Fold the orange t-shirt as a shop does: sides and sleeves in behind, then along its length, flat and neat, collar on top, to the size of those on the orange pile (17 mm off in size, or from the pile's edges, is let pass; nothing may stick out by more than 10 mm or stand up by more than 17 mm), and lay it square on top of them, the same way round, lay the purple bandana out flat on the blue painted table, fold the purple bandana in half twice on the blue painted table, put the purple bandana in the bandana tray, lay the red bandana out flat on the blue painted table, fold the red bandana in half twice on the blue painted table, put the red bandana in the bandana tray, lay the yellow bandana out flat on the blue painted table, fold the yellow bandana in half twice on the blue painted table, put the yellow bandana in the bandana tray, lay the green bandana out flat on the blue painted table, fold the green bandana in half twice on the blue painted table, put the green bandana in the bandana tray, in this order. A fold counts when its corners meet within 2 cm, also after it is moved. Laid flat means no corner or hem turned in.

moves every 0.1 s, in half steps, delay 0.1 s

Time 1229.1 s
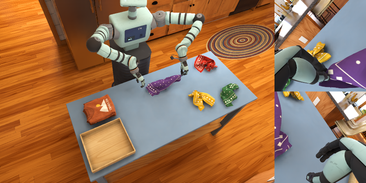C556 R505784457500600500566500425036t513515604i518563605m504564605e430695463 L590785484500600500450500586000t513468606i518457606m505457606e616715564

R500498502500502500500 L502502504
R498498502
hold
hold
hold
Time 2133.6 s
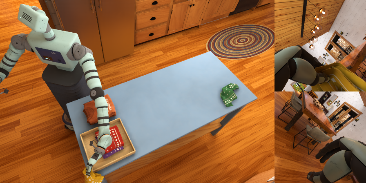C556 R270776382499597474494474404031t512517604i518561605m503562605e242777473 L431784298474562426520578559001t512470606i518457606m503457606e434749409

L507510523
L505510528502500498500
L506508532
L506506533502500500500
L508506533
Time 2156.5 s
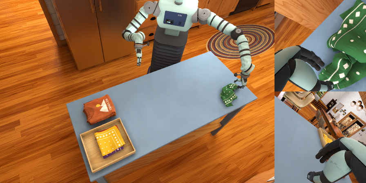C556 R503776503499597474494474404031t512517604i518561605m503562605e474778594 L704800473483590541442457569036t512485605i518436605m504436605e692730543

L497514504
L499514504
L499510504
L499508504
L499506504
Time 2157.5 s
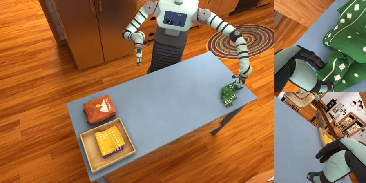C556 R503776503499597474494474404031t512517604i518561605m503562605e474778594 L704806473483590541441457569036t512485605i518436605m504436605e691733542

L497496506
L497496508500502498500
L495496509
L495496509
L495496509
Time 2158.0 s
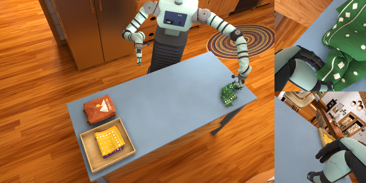C556 R503776503499597474494474404031t512517604i518561605m503562605e474778594 L703807474484590541442458569036t512485605i518436605m504436605e692732543

L495496509
L495496509
L495494511
L493494511
L493496509
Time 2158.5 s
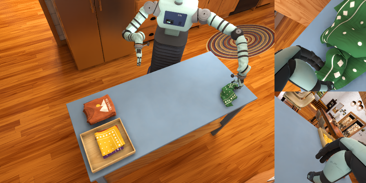C556 R503776503499597474494474404031t512517604i518561605m503562605e474778594 L702806476484590541442458569036t512485605i518436605m504436605e694731545

L495496509
L495494509
L495494509
hold
L497496504
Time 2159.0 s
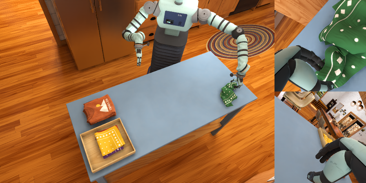C556 R503776503499597474494474404031t512517604i518561605m503562605e474778594 L701806478484590541442458569036t512485605i518436605m504436605e695729546

hold
hold
hold
L499496504498500498500t500505500i500495500m500495500
L499496504494500497500t500509500i500491500m500491500
L499494506491498495500
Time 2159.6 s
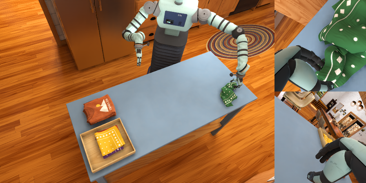C556 R503776503499597474494474404031t512517604i518561605m503562605e474778594 L701806478485590541441458570037t512485605i518436605m504436605e696729547

L497494506489498493500
L495494507485500494500
L495494509485498492500
L497496508485498492500
L497496508485498492500
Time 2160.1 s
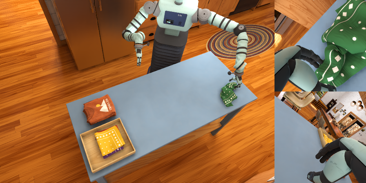C556 R503776503499597474494474404031t512517604i518561605m503562605e474778594 L701806479490595530438470573053t512493605i518428605m503428605e699726551

L497496508487498492500
L497496506487500494500
L497498504489500495500
L499502504491500495500
L499506504491500495500
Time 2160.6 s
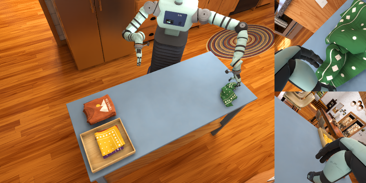C556 R503776503499597474494474404031t512517604i518561605m503562605e474778593 L700806480496598518436484575053t512493605i518428605m503428605e701724555

L497510504489500495500
L499512504491500495500
L499512504492500497500
L497512504494500497500
L496512502494500497500
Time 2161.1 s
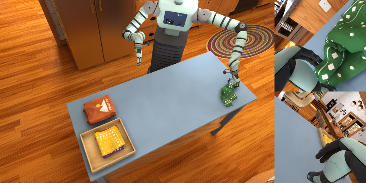C556 R503776503499597474494474404031t512517604i518561605m503562605e474778593 L700810480500600509436493576053t512493605i518428605m503428605e702725555

L498508502
L500504502498500498500
hold
hold
hold
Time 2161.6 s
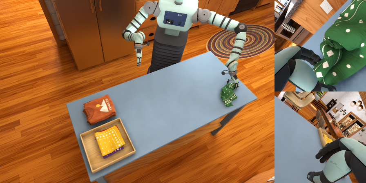C556 R503776503499597474494474404031t512517604i518561605m503562605e474778593 L700813480502600506435497576053t512493605i518428605m503428605e702726555

Lt500499500
Lt501492500i500504500m500502500
Lt501486499i500508500m500505499
Lt501482498i500511499m500507499
Lt501484497i500511499m500508499
Lt501487497i500511498m500508499
Lt501490498i500509499m500508500
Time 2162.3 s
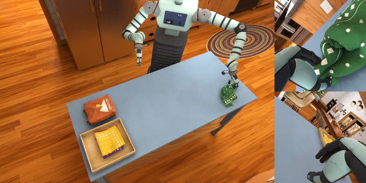C556 R503776503499597474494474404031t512517604i518561605m503562605e474778594 L700813480502600506435497576025t514475603i518439605m504435604e702726555

Li500507499m500507500
Lt500495499i500506499m500506500
Lt500495499i500506499m500506499
Lt500495499m500505499
Lt500495499i500504499m500504499
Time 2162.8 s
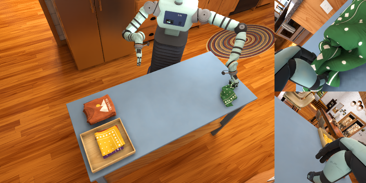C556 R503776503499597474494474404031t512517604i518561605m503562605e474778594 L700813480502600506435497576006t514466601i518450603m504445604e702726555

Lt500495499i500504500m500503500
Li500504499m500503500
Lt500495499m500503500
Lt500494498i499505498m500503499
Li499506499m500503500
Lt500494498
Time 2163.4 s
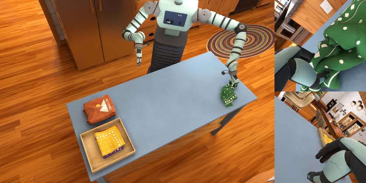C556 R503776503499597474494474404031t512517604i518561605m503562605e474778594 L700813480502600506435497576001t514464601i518451603m504450604e702726555

hold
Lt501492497i500507498m500503499
Lt501491497m500503499
Li500507497
Lm500503499
Li500508497
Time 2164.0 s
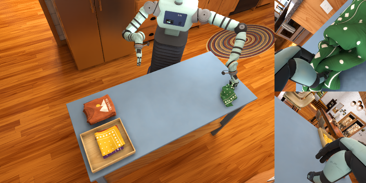C556 R503776503499597474494474404031t512517604i518561605m503562605e474778594 L700813480502600506435497576000t514465602i517452604m503451604e702726555

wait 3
Lt500491496m500503499
hold
hold
L497492504t501489496i499509497m500504499
L497488504498500500500t501488495
L494482503i499510496m501504498
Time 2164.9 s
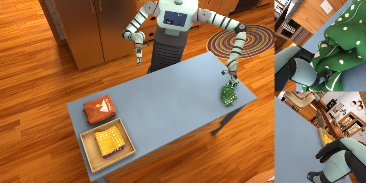C556 R503776503499597474494474404031t512517604i518561605m503562605e474778593 L700812480502600506435497576000t514465602i518452604m503452604e702726555

L493476505498502500500t501487495m501504498
L491468505496502499500
L491462505
L489460507496502500500m500504498
L487456508496502499500i499511496
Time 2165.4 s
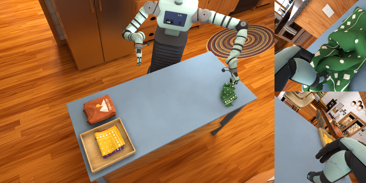C556 R503776503499597474494474404031t512517604i518561605m503562605e474778594 L698805481503600503436499577000t514464603i518452605m504453604e703722558

L485452506496502499500
L485452506496504499500
L485452508494504499500t501487494m500505498
L483450508494502499500
L483450508496502499500
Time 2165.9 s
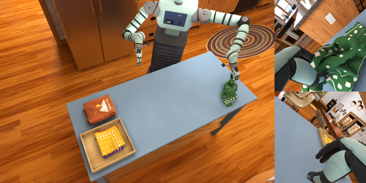C556 R503776503499597474494474404031t512517604i518561605m503562605e474778594 L694793482504600498439504579000t514464603i518452605m504453604e705716562

L481454508496504499500
L481456508494504499500
L481458506494502499500
L477460507496504499500
L473460507496506499500
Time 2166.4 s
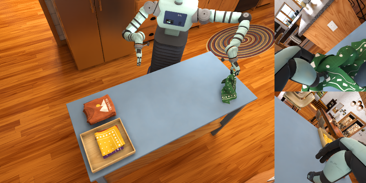C556 R503776503499597474494474404031t512517604i518561605m503562605e474778593 L690782483505600493441509580000t514464603i518452605m503453604e706711567

L463458507496506499500
L455458508496506499500
L448458506494508497500
L442456505494508497500
L438454504494508497500
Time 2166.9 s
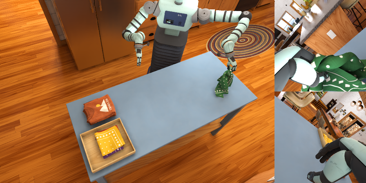C556 R503776503499597474494474404031t512517604i518561605m503562605e474778593 L678770484507599487447515583000t514464603i518452605m503453604e706709568

L434456504494508497500
L430456505494510497500e486498471
L426456505494510497500
L426454503494508497500
L426456503494508497500
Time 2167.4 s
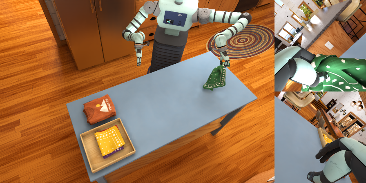C556 R503776503499597474494474404031t512517604i518561605m503562605e475777594 L659758485509598480454522586000t514464603i518452605m503453604e703709561

L426458503494510497500
L426460503494510497500
L428462503494508497500
L430462505494508497500
L436466504494508499500
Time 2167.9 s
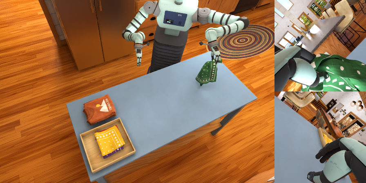C556 R503776503499597474494474404031t512517604i518561605m503562605e475778594 L639748485510596474462528588000t514464603i518452605m503453604e695710549

L440468503496508499500e459490463
L446472503496506497500e464490466
L454476502496506499500e462494470
L460478503496504499500e473494477
L468482504496504499500e473494481
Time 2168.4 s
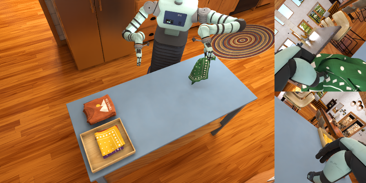C556 R502777503499597474494474404031t512517604i518561605m503562605e475778594 L623741485511594469468533589000t514464603i518452605m503453604e685708539

L478486503
L488492503
L494496503
hold
hold
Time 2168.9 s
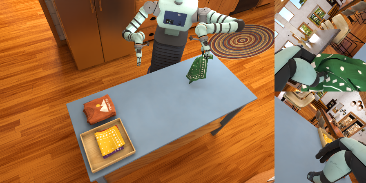C556 R502776503499597474494474404031t512517604i518561605m503562605e475778594 L619739485511594467470534589000t514464603i518452605m503453604e681706537

hold
hold
hold
L502498504
hold
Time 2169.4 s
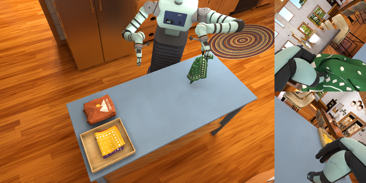C556 R502776503499597474494474404031t512517604i518561605m503562605e475778594 L619739485511594467470534589000t514464603i518452605m503453604e681706536

hold
hold
hold
hold
hold
hold
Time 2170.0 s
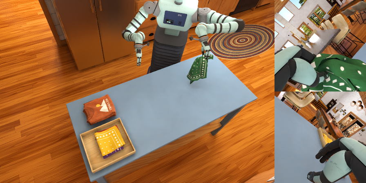C556 R502776503499597474494474404031t512517604i518561605m503562605e475778594 L619739485511594467470534589000t514464603i518452605m503453604e681706537

B500499501
B497494507
B493486518
B489476530
B485467540
B482459550
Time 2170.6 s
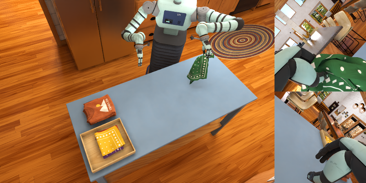C556 R505776502500597474499474403031t512517604i518561605m503562605e471778592 L623740490512594468465534587000t514464603i518452605m503453604e680706546

B479452558
B477447565
B476443570
B476440573
B475439574
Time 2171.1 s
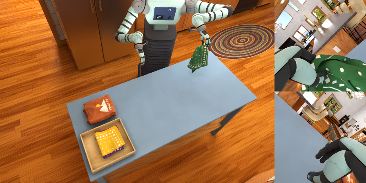C556 R509776504506597475521474406031t512517604i518561605m503562605e457778583 L626739520519594472446534577000t513464603i518452605m503453604e671706586

B475440573
B476443570
B478446565
B480452558
B482459550
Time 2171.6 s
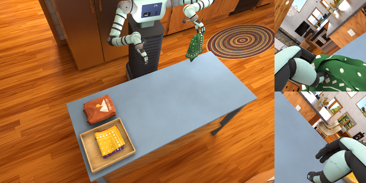C556 R514776507513596477546474415031t512517604i518561605m503562605e443777569 L623739554526594478427534559000t513464603i518452605m503453604e648706630

B485468540
B489477529
B494486518
hold
hold
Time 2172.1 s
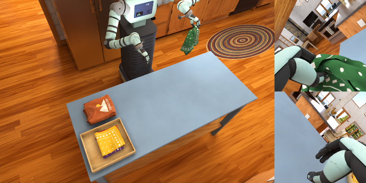C556 R516776509516596479557474422031t512517604i518561605m503562605e438777560 L617739570529594482420535549000t513464603i518452605m503453604e632707649

hold
hold
hold
hold
hold
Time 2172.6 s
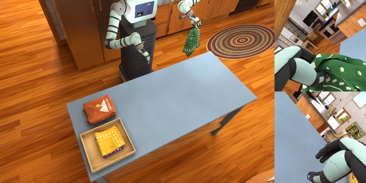C556 R518777508516597479557474422031t512517604i518561605m503562605e437778560 L619739570529594482420534549000t513464603i518452605m503453604e632706649

hold
hold
hold
hold
hold
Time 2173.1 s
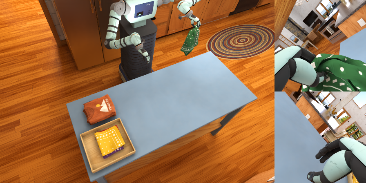C556 R517777508516597479557474422031t512517604i518561605m503562605e437778560 L618739570529594482420534549000t513464603i518452605m503453604e632706649

hold
hold
hold
hold
hold
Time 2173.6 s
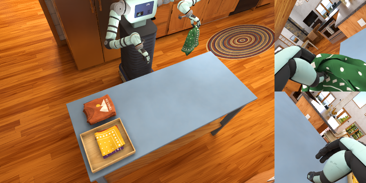C556 R517776509516597479557474422031t512517604i518561605m503562605e437778560 L618739570529594482420534549000t513464603i518452605m503453604e632706649

L496496500500502500500
R496496502m500499500 L492496501500506500500
R494496501502500498500 L486498498500510500500
R494496501503500496500 L481496496500514500500
R492496499503500496500 L477496495500518500500
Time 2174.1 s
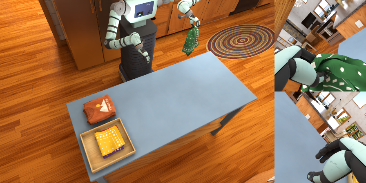C556 R517776508517597480557474422031t512517604i518561605m503561605e437777560 L617739569528594481422534552000t513464603i518452605m503453604e632707649

R490494499503500496500 L473496493500522500500
R488494499503502496500 L469498490500526500500
R488494499505502493500 L466496488500528500500
R488494499505500493500 L462498489500530500500
R486494498505500493500 L460498489500534502500
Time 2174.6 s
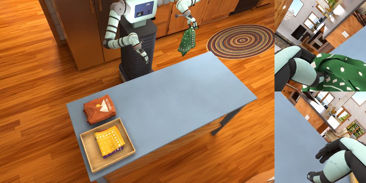C556 R514776508521596484555474421031t512517604i518561605m503561605e435778561 L609739566524594476435534568000t513464603i518452605m503453604e633709649

R484494498507502491500 L458496487502536502500
R484492500507502491500 L458496487502536500500
R484494500507500491500 L458496485500536500500
R484494498507502489500 L458498485500536502500
R486492498509502489500 L458498487500536502500
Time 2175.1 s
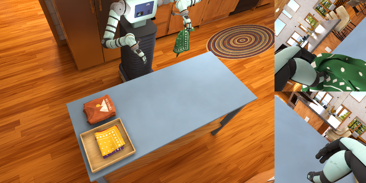C556 R511775507529595489553475419031t512517604i518561605m503561605e431778562 L597739562514595471461533586000t513464603i518452605m503453604e634712649

R484492498509500491500 L458496487500536502500
R484494498509500491500 L458496487500534502500
R484494498509502489500 L460498487500534500500
R484494500509502489500 L464498488500532500500
R486494500509502489500 L467496490500530502500
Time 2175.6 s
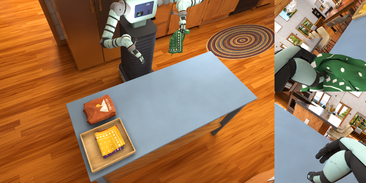C556 R507773506538592497549477416031t512517604i518561605m503561605e427778564 L586739557503595469492532595000t513464603i518452605m503453604e633715647

R488492499509502489500 L469496492500528502500
R486492502509502489500 L469498492502526500500
R488494501511502489500 L469498492502526500500
R488496499510500487500 L469498490500526500500
R490496501509500489500 L467498490500526500500
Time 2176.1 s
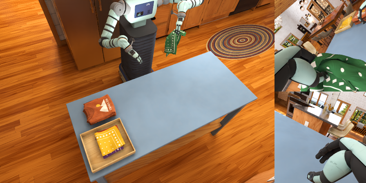C556 R503772506548588505545480413031t512517604i518561605m503561605e424778566 L577739554495595470517530594000t513464603i518452605m503453604e633718643

R492494503509502489500 L467496492502524500500
R494494503509502489500 L469496492502524500500
R495496505509500491500 L467498492500526500500
R497496504509496491500 L467496492500526500500
R500494504509492493500 L469496494500524500500
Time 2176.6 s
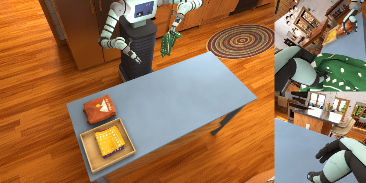C556 R502772507557581512543483411031t512517604i518561605m503561605e423779568 L567739551488596473540529587000t513464603i518452605m503453604e630720636

R503496506509490493500 L469498494500524500500
R503496506509490493500e509500495 L471498494502524500500
R503494506511488493500 L471496494502524500500
R505494507511486493500 L473496493500524500500
R505496507511486493500 L475498493500524498500
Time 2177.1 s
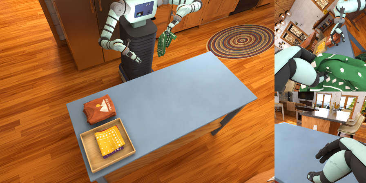C556 R502771508561576523549487414031t512517604i518561605m503561605e424778567 L559739549484596478558528577000t513464603i518452605m503453604e627723628

R507496509513486490500 L475498495500524498500
R507496509513486490500 L477496497500522500500
R509496509513486492500 L480496499502522500500
R511496509515486492500 L482496498502522500500
R509496509515486490500 L486498498500522500500
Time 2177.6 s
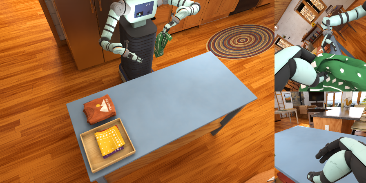C556 R504770510562566542560494421031t512517604i518561605m503561605e426777564 L552739546480596483575526561000t513464603i518452605m503453604e622725621

R509496511513486490500 L488498499500522500500
R511496511513486490500 L486498502500522502500
R511496511513486490500 L488496501498522502500
R511496511513486492500 L490496501498524500500
R513496510513486492500 L488498501500524500500
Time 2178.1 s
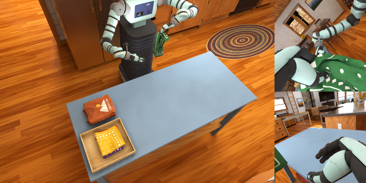C556 R507770513561553559570498429031t512517604i518561605m503561605e429776562 L548739546476596488586527543000t513464603i518452605m503453604e617728616

R511496509511486493500 L488498499500524502500
R511496509511488493500 L490496499500524502500
R511496509511490493500 L490496501498524502500
R509496511509490493500 L490498503498522502500
R509496511507490493500 L492498503500520500500
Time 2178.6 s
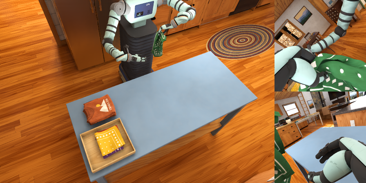C556 R510769515556541572579500438031t512517604i518561605m503561605e434775559 L545739545472596494594528521000t513464603i518452605m503453604e611729610

R509496509507492495500 L494496503500518500500
R507498507507492495500 L494496501500518500500
R507498505505494495500 L494498501498514500500
R507496505504496498500 L494498503498510500500
R505496505504496500500 L499496504500508500500
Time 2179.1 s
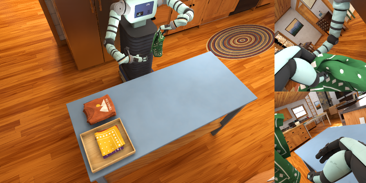C556 R512769516553533578583500444031t512517604i518561605m503561605e437775558 L542739545471596498596529505000t513464603i518452605m503453604e606729606

R503496506 L500496504500506500500
hold
hold
hold
hold
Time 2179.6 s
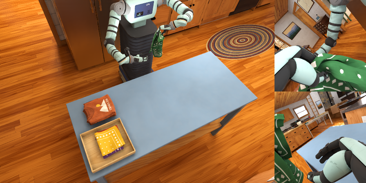C556 R513769517551531580584500446031t512517604i518561605m503561605e438774557 L542739545471596500596529500000t513464603i518452605m503453604e605729605

R502498504
L502498504
hold
hold
L500496504
